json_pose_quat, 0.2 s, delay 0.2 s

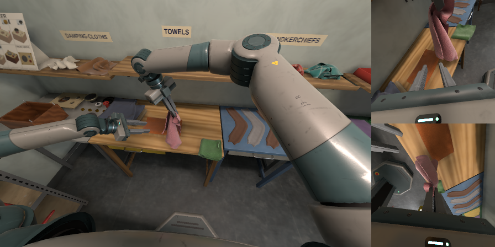R 580 109 1066, 4 -35 -94, 79 -56 24, 4. L 554 273 966, 56 -54 -63, -81 -54 -25, 39. Base. Camera 135 12 1487, 67 6 -74, 10 -100 0
{"right": {"position": [0.580, 0.109, 1.066], "rotation": [0.167, 0.881, 0.438, -0.059], "gripper": 0.004}, "left": {"position": [0.554, 0.273, 0.966], "rotation": [0.094, 0.768, -0.473, 0.422], "gripper": 0.039}, "base": [0.000, 0.000, 0.000]}

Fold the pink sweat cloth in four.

{"right": {"position": [0.579, 0.110, 1.066], "rotation": [0.166, 0.882, 0.437, -0.059], "gripper": 0.001}, "left": {"position": [0.521, 0.254, 0.957], "rotation": [0.036, 0.784, -0.388, 0.483], "gripper": 0.036}}
